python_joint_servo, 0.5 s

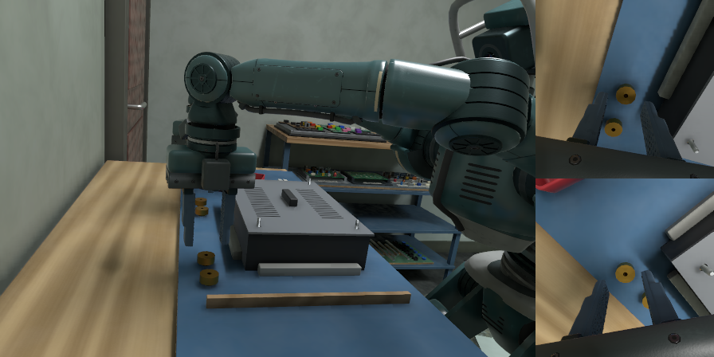R joints 108 12 -109 49 -67 91 -28, 601 -122 58, -1 -1 -100, -89 46 0, 38. L joints 111 12 -116 48 -60 89 128, 604 131 57, -1 0 -100, -99 -11 1, 38. Torso joints 249. Base. Camera 648 643 272, -22 -94 -24, -97 20 10
right.servo_j([1.888, 0.210, -1.899, 0.858, -1.170, 1.594, -0.488])
right.gripper.move(0.038)
left.servo_j([1.931, 0.202, -2.028, 0.841, -1.050, 1.546, 2.226])
left.gripper.move(0.038)
torso.move(0.249)
base.move(0.000, 0.000, 0.000)

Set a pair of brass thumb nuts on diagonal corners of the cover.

right.servo_j([1.858, 0.231, -1.908, 0.908, -1.187, 1.547, -0.459])
left.servo_j([1.902, 0.214, -2.035, 0.882, -1.066, 1.498, 2.249])
